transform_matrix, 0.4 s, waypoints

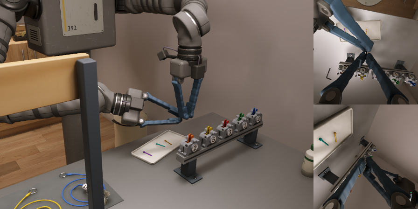R 603 -5 106, 59 77 -25, -40 55 73, 4. L 636 -6 128, 2 0 -100, 10 100 0, 1. Camera 1105 -600 477, -65 65 -39, 70 71 3
right matrix: -0.699 -0.404 0.589 0.603 0.330 0.549 0.768 -0.005 -0.634 0.732 -0.250 0.106; gripper: 0.004
left matrix: -0.995 0.098 0.023 0.636 0.098 0.995 0.001 -0.006 -0.022 0.003 -1.000 0.128; gripper: 0.001

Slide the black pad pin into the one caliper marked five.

right matrix: -0.699 -0.405 0.590 0.603 0.330 0.549 0.768 -0.005 -0.635 0.731 -0.250 0.107; gripper: 0.000
left matrix: -0.995 0.098 0.023 0.636 0.099 0.995 0.001 -0.006 -0.022 0.004 -1.000 0.129; gripper: 0.013
